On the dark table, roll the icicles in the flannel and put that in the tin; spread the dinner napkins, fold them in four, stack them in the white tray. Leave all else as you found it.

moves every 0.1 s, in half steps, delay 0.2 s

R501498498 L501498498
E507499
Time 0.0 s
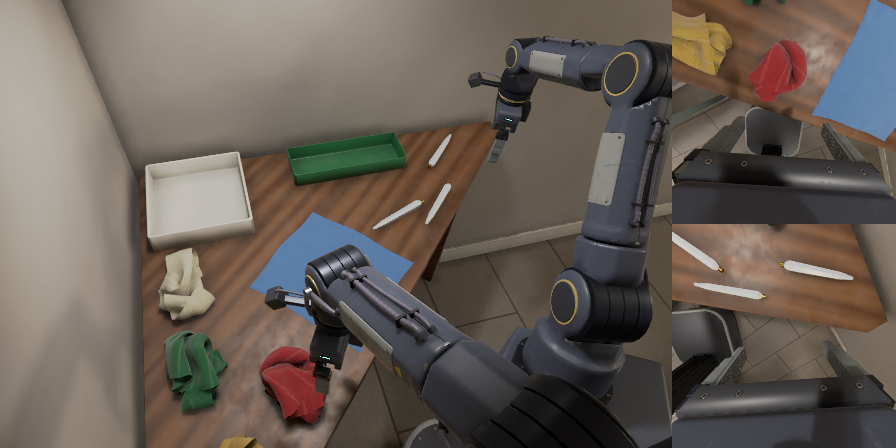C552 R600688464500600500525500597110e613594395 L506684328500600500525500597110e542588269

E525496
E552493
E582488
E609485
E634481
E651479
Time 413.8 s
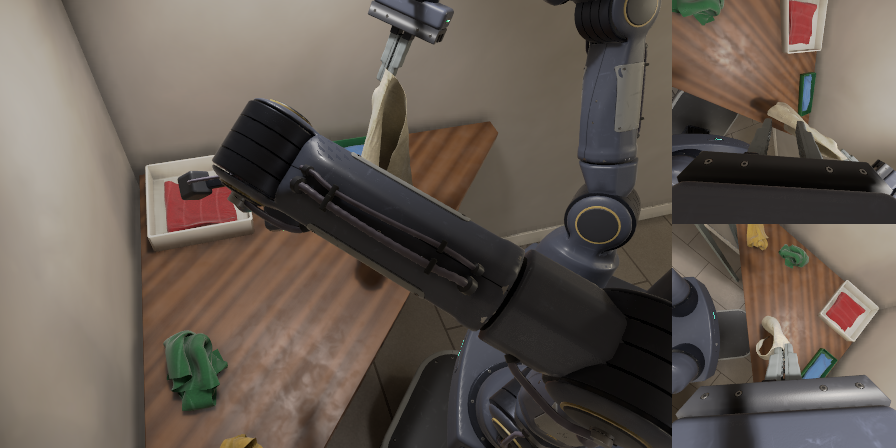C552 R523612413473593474414490551002e611587430 L491615355504582557489444582034e556578282

hold
hold
hold
hold
hold
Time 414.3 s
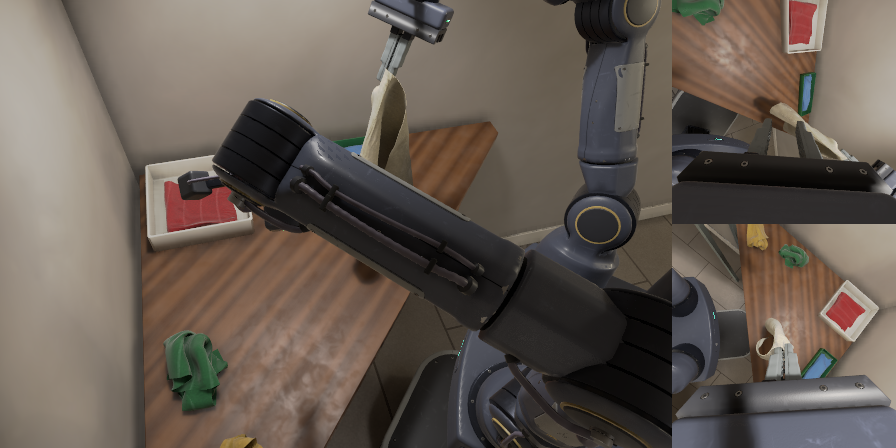C552 R523612413473593474414490551002e611587430 L491615355504582557489444582034e556578282

hold
hold
hold
hold
hold
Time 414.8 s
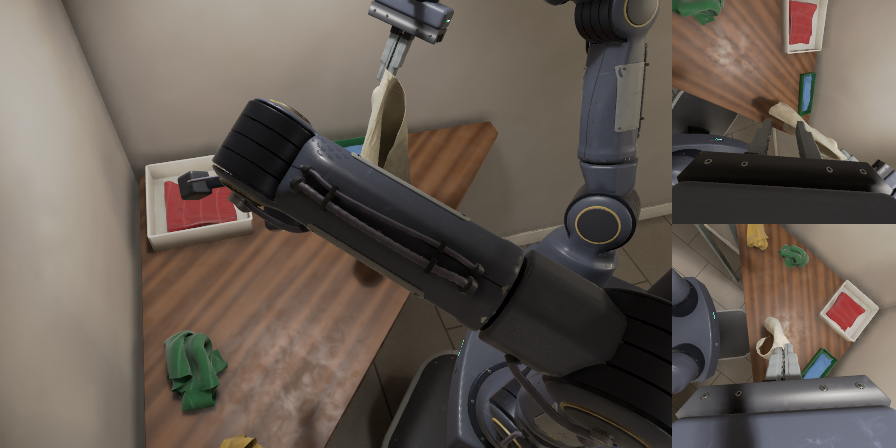C552 R523612413473593474414490551002e611587430 L491615355504582557489444582034e556578282

hold
hold
hold
hold
hold
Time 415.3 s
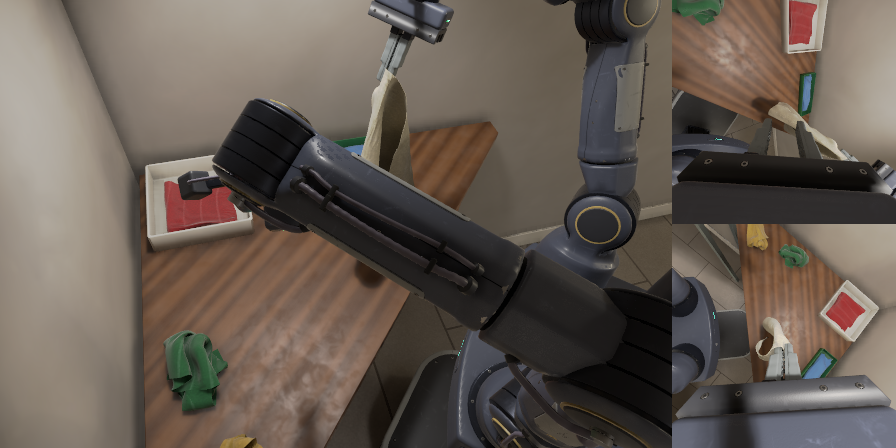C552 R523612413473593474414490551002e611587430 L491615355504582557489444582034e556578282

hold
hold
hold
hold
hold
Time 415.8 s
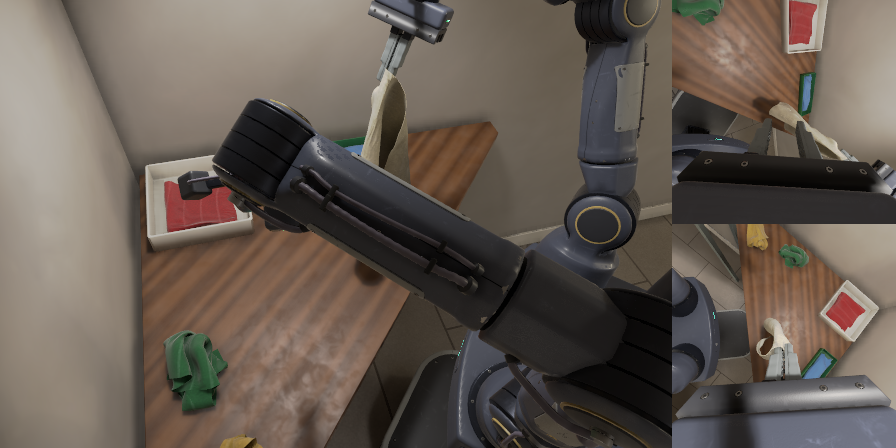C552 R523612413473593474414490551002e611587430 L491615355504582557489444582034e556578282

hold
hold
hold
hold
hold
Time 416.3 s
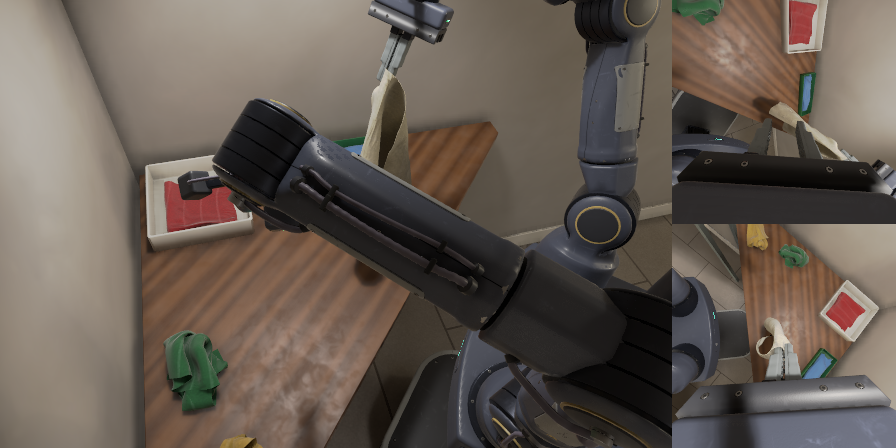C552 R523612413473593474414490551002e611587430 L491615355504582557489444582034e556578282

hold
hold
hold
hold
hold
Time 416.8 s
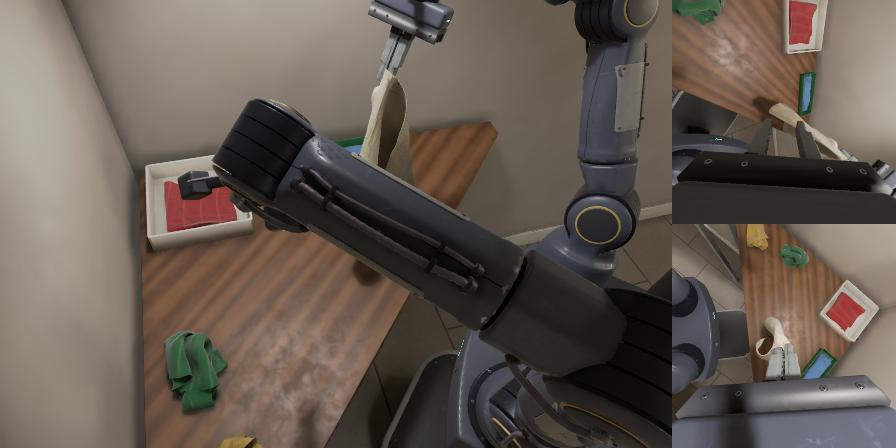C552 R523612413473593474414490551002e611587430 L491615355504582557489444582034e556578282

hold
hold
hold
hold
hold
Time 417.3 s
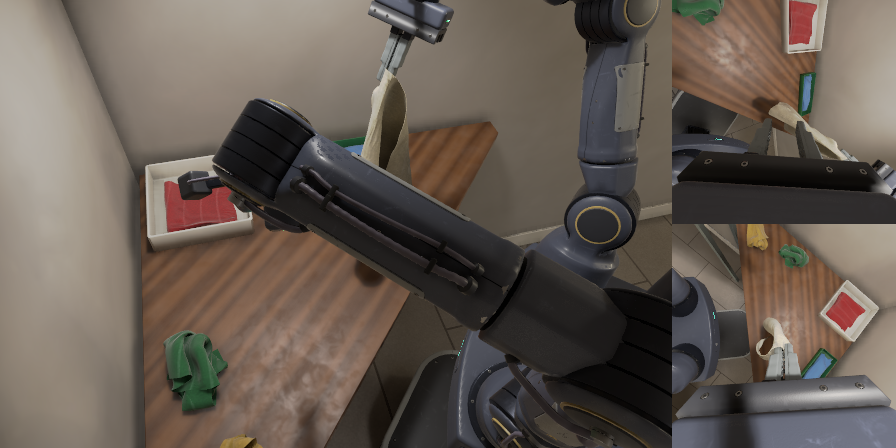C552 R523612413473593474414490551002e611587430 L491615355504582557489444582034e556578282

hold
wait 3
Le492504491
hold
Le491506489
hold
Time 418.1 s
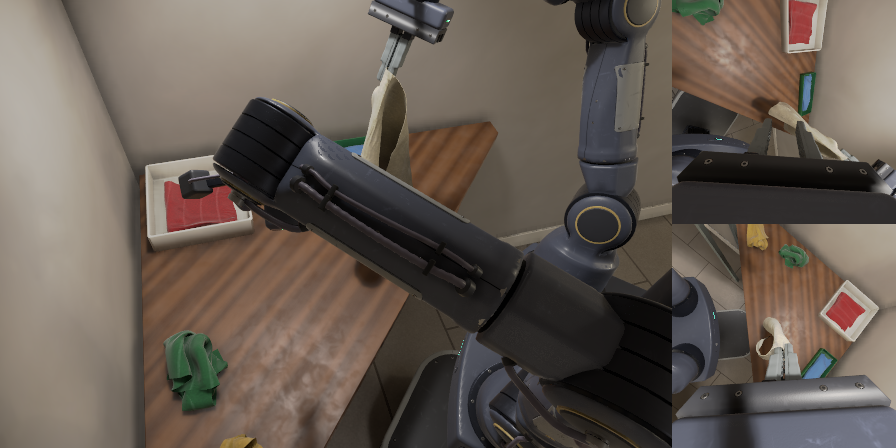C552 R523612413473593474414490551002e611587430 L491615355504582557489444582034e555578281

Le492504491
hold
Le491506489
hold
Le490506490
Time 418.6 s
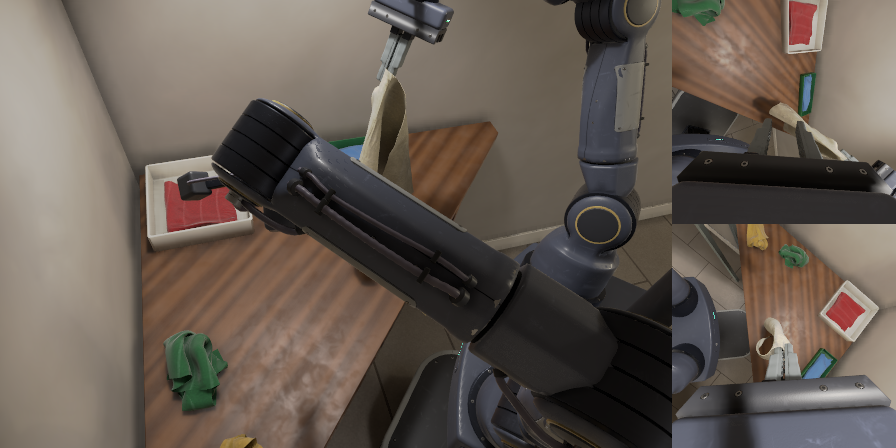C552 R523612413473593474414490551002e611587430 L491615354504582557489444582034e553579279

hold
Le490506490
Le488508486
hold
L504498500e487508489
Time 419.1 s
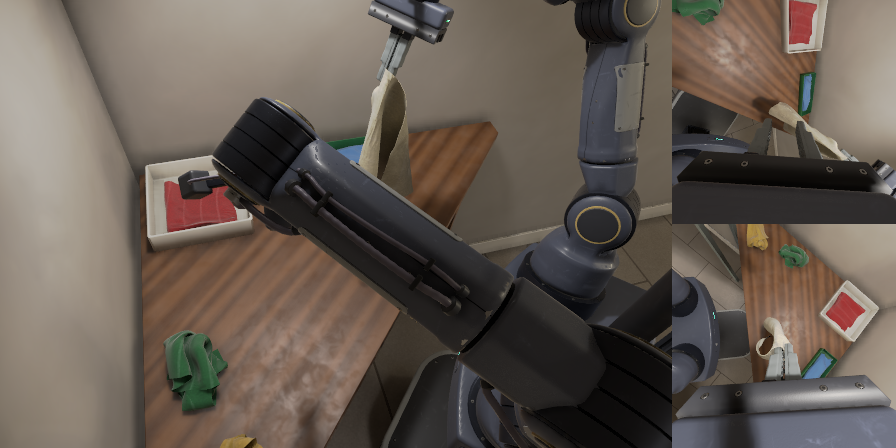C552 R523612413473593474414490551002e611587430 L491615354504582557488444582034e551581275

Le481512483
Le481512483
Le480514486
L503500501501502502500e484512484
L504506500503506505500e500504488
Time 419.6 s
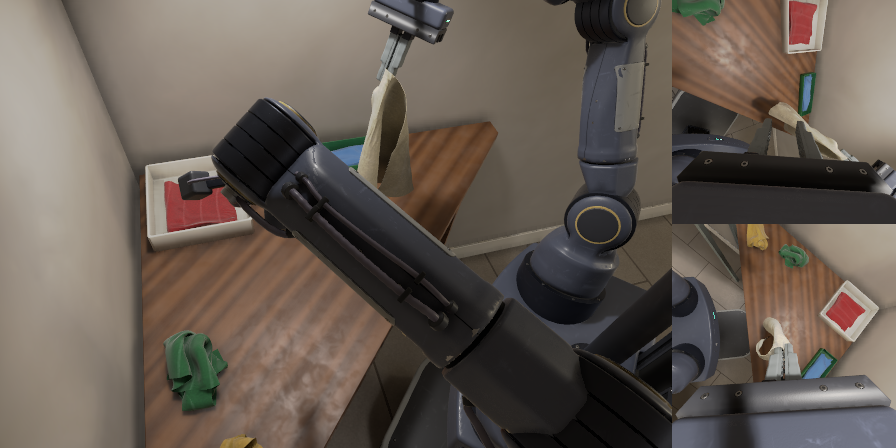C552 R522612413473593474414490551002e611587430 L491614354504582557488444582034e548583272

L507516501508510509500
L510526501512516516500
L511532503514520522500
L511536503517520522500
L511538503517520522500
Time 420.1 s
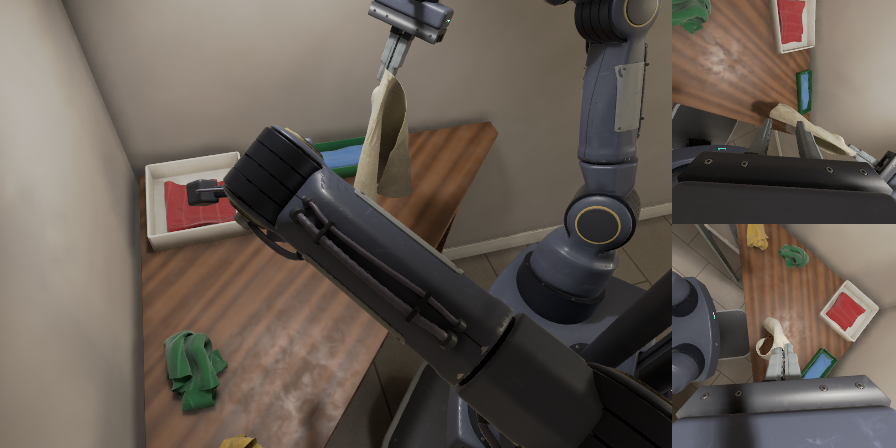C552 R523612413473593474414490551002e611587430 L493620355502577563505437577034e553582270

L510538501515522523500
L510536501515522523500
L510536501517522522500
L511536503517520522500
L510536501515520523500
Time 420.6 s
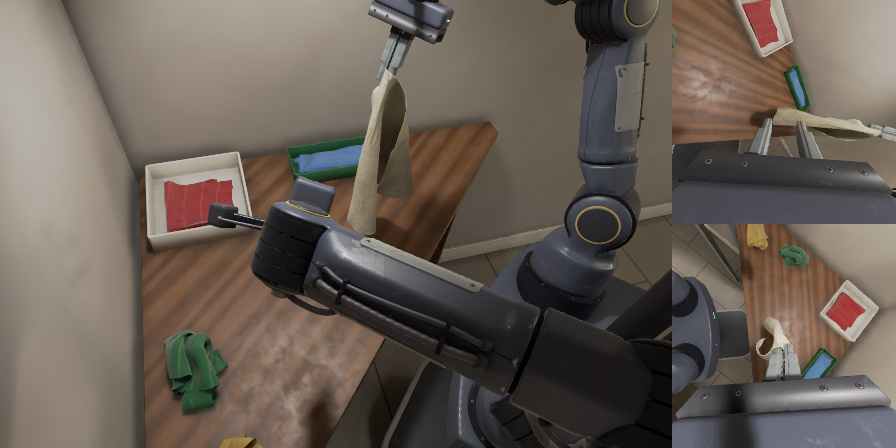C552 R523612413473593474414490551002e611587430 L495631356501566575534429562034e561579273

L513536502515520523500
L513538502515522523500
L512536505515522523500
L512536505515522523500
L513536507516520525500e460526461
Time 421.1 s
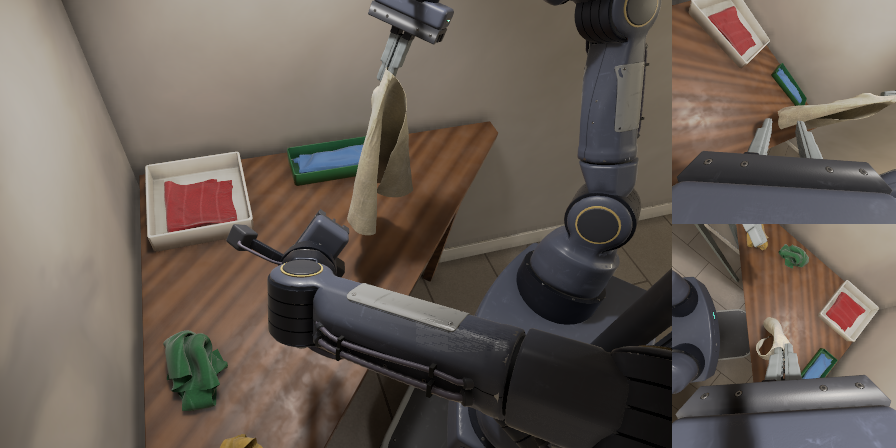C552 R523612413473593474414490551002e611587430 L497640357503556583557431545034e560580272

L515536510516518525500e459530456
L517538509518514524500
L519540513519512526500
L518540515518508529500
L520542519519508530500
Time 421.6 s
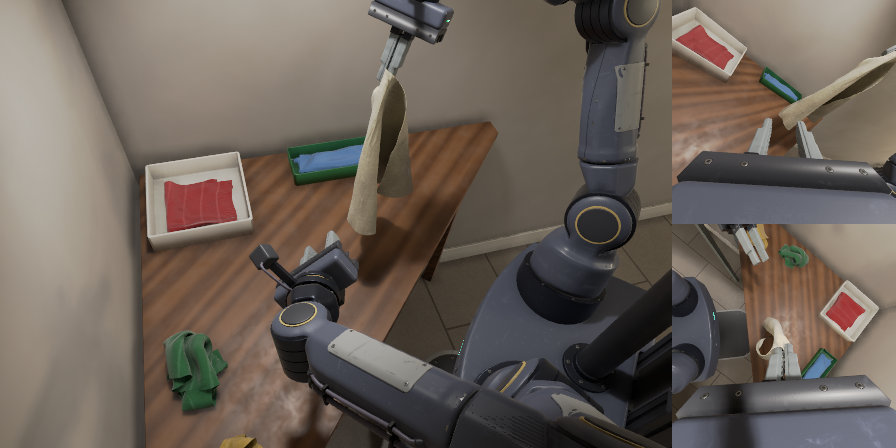C552 R523612413473593474414490551002e611587430 L500651360506542590577441523034e549587262

L521542518520508528500
L521540518520506528500
L522538519518506529500
L522538519518508529500
L522540522518508529500
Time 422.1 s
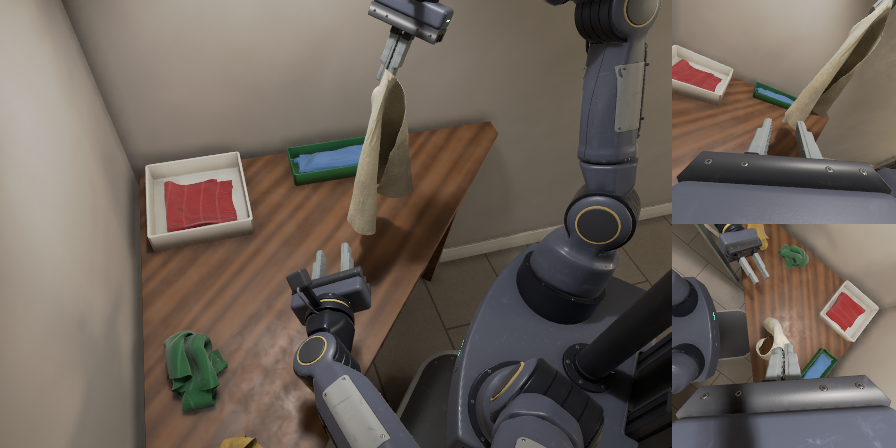C552 R522612413473593474414490551002e611587430 L506664365503524597593463506034e530614243

L522540522518508529500
L522538519520506528500
L521538518520506528500
L520536519516506525500
L515526514513506518500
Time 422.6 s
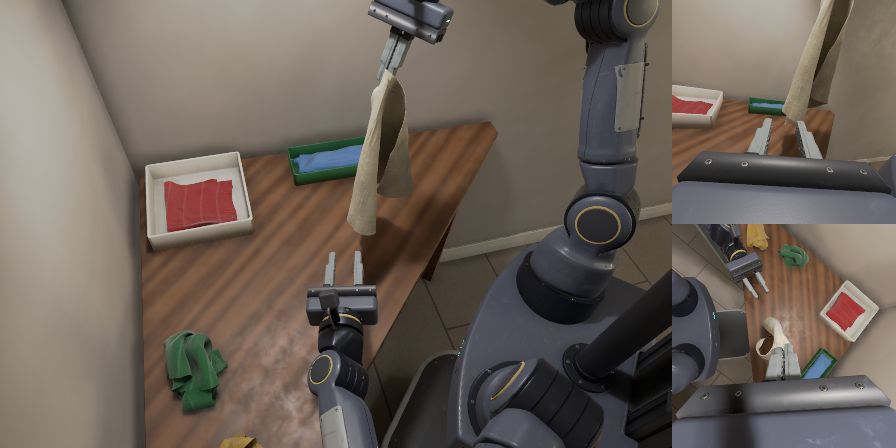C552 R522612413473593474414490551002e611587430 L511674371505508600599487496034e519645237

L510516510509504511500
L506508503
hold
hold
hold
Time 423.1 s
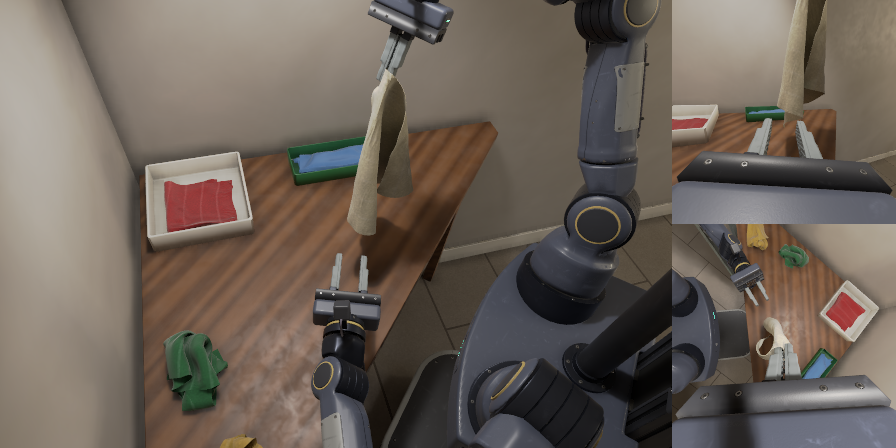C552 R522612413473593474414490551002e611587430 L514680373508500600600500492034e517665239

R503498501506500499500
R503498501512500498500 L503498501501500502500
R504498503521502497500
R505500504529504495500
R506500503533504493500
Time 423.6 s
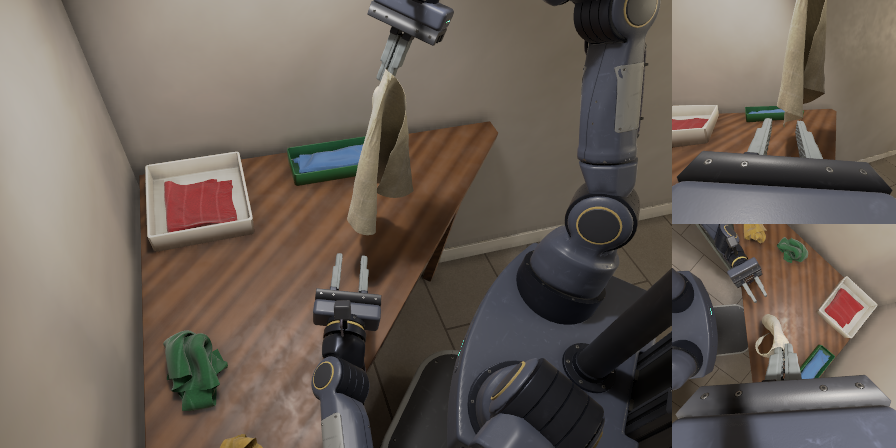C552 R523612413475595483415486550002e610586428 L514680373508500600600500492034e517665238

R506500503534504495500
R505498504534504495500
R505498504534504495500
R505500504534504495500
R506500506533502493500
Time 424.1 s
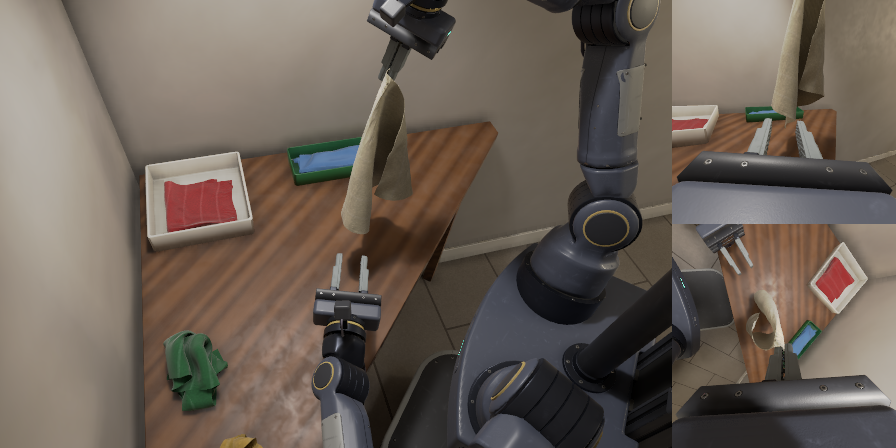C552 R523612414480597511415477548002e607584424 L514679373508500600600500492034e517665238

R506498506533504493500
R505498504534504495500
R506498503534504495500
R505498504532502496500
R504498503523502496500
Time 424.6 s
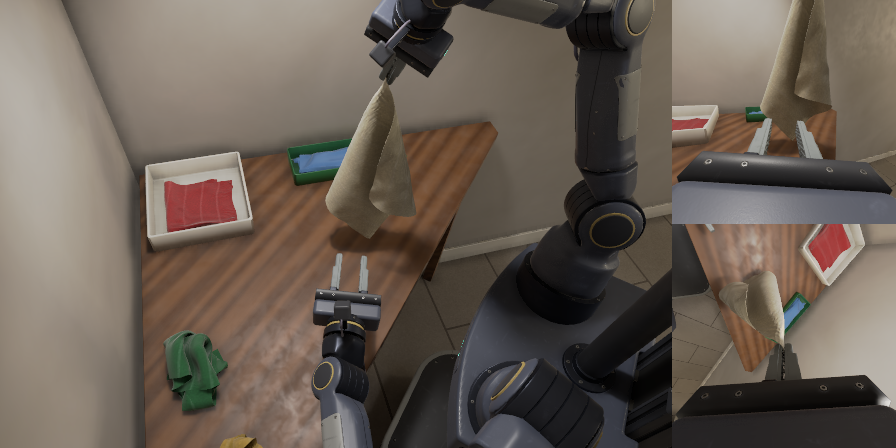C552 R524612415486589542415467542002e602583418 L514679373508500600600500492034e517665238

R504498503515502498500e496496484
hold
hold
R504498500500500500500
hold
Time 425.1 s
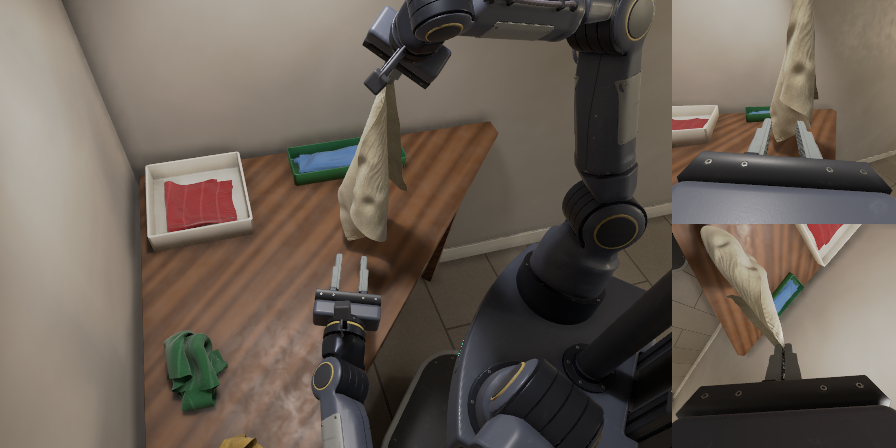C552 R524612416489582557415463537002e600582414 L514679373508500600600500492034e517665238

R503500501
hold
hold
hold
hold
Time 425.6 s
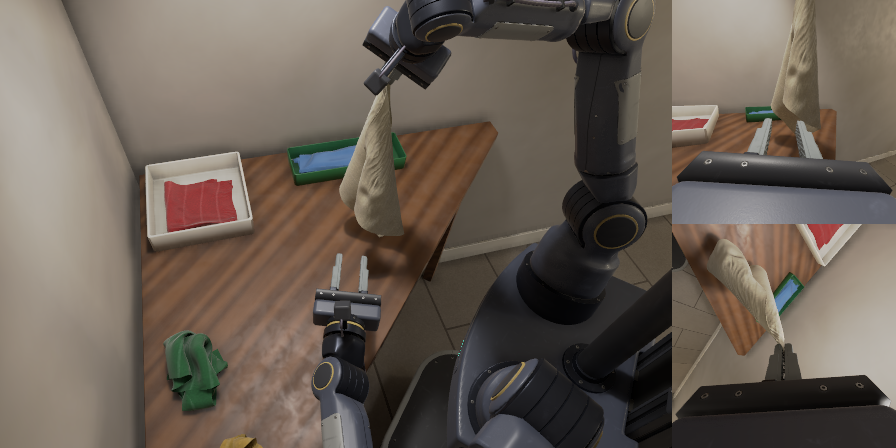C552 R524612416489582557415463538002e600582414 L514679373508500600600500492034e517665238

hold
hold
hold
hold
hold
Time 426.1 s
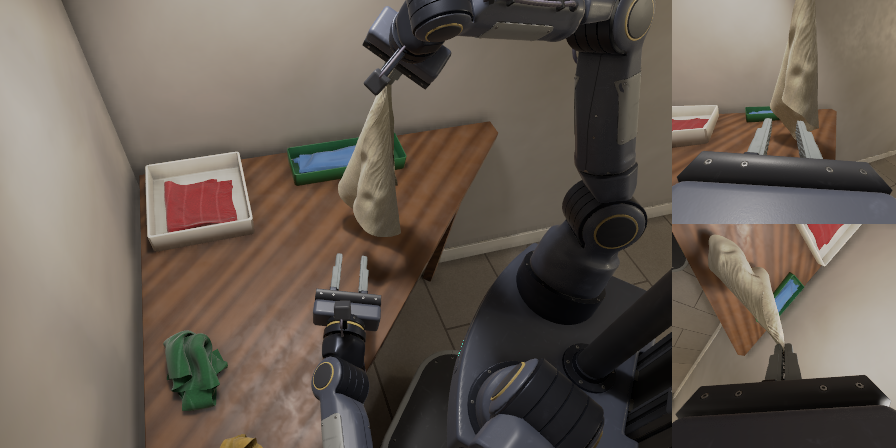C552 R524612416489582557415463538002e600582414 L514679373508500600600500492034e517665238

hold
hold
hold
hold
hold
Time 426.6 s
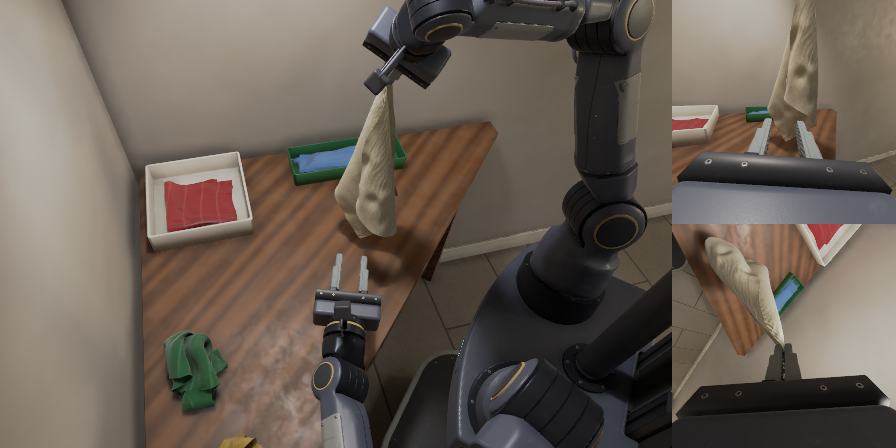C552 R524612416489582557415463538002e600582414 L514679373508500600600500492034e517665238

hold
hold
hold
hold
hold
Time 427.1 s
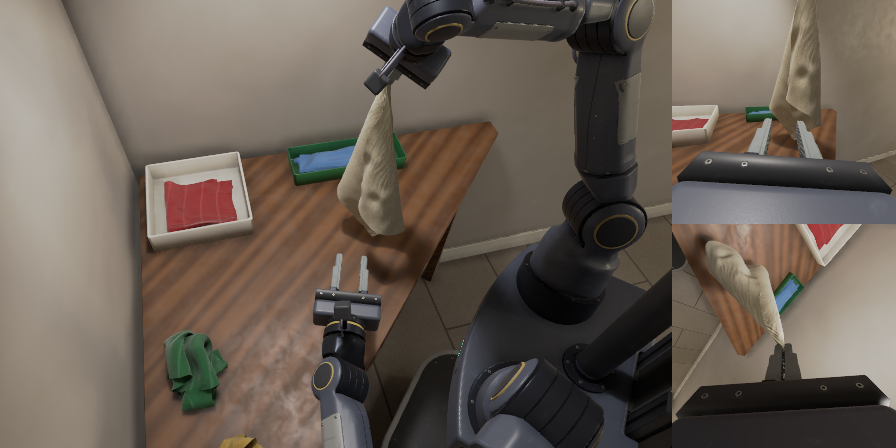C552 R524612416489582557415463538002e600582414 L514679373508500600600500492034e517665238

hold
hold
hold
hold
hold
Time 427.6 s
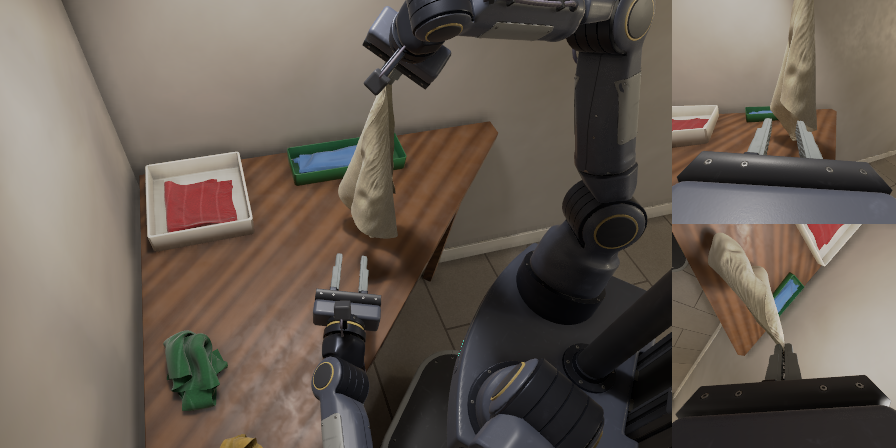C552 R524612416489582557415463538002e600582414 L514679373508500600600500492034e517665238

hold
hold
hold
hold
hold
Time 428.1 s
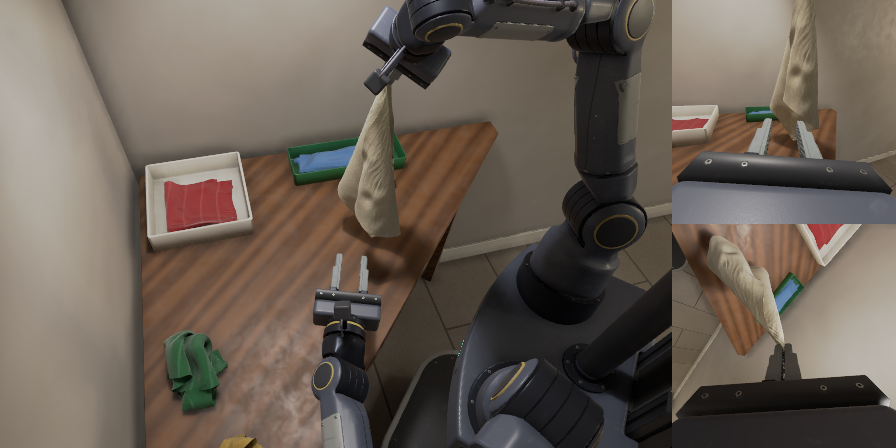C552 R524612416489582557415463538002e600582414 L514679373508500600600500492034e517665238

hold
hold
hold
hold
hold
